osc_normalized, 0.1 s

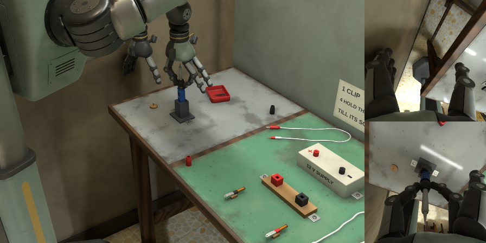R 467 -153 913, 0 0 -100, 15 -99 0, 17, tips 0 -18 145, 23 92 138, 0 16 146, -23 92 138. L 567 108 823, 0 0 -100, 0 -100 0, 126, tips 0 76 145, 23 -74 147, 0 -74 147, -23 -74 147. Camera -519 -926 1571, 66 52 -54, 60 -80 -3

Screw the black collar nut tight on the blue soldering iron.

[0.000, 0.000, 0.000, 0.001, 0.001, -0.331, 0.97, 0.000, 0.000, 0.000, 0.000, -0.015, 0.010, 0.000, 0.000, 0.000, 0.000, -0.015, 0.010, 0.000, 0.000, 0.000, 0.000, 0.000, 0.000, -1.00, 0.000, 0.000, 0.000, 0.000, 0.000, 0.000, 0.000, 0.000, 0.000, 0.000, 0.000, 0.000]
